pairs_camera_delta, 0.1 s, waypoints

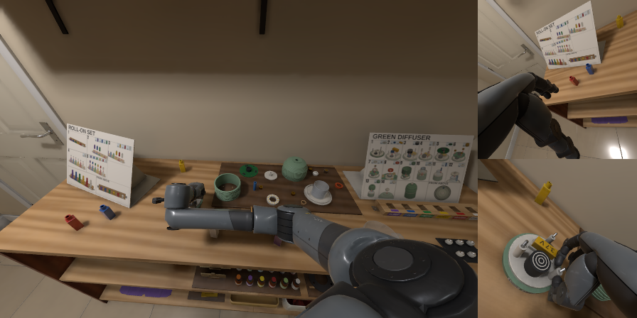R -185 183 711, 6 74 67, 8 -67 73, 8, tips 17 29 107, 25 63 109, 6 45 71, -13 40 65. L -548 206 255, -1 79 61, 43 56 -71, 96, tips 17 13 122, 29 -106 123, 6 -107 125, -18 -107 121. Base. Head -25 38. Camera 611, 0 -79 -62

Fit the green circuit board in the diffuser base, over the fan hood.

R: position x=+1 y=-23 z=-17 grip=+1 thumb thumb_x=+0 thumb_y=+0 thumb_z=+0 index index_x=+0 index_y=+0 index_z=+0 middle middle_x=+0 middle_y=+0 middle_z=+3 ring ring_x=+0 ring_y=+0 ring_z=+2 | L: position x=+0 y=+0 z=+0 rotation rx=+0.5 ry=+0.2 rz=-0.3 | base forward=+0 left=+0 turn_left=+0.0 | head pan=+0.1 tilt=+0.0
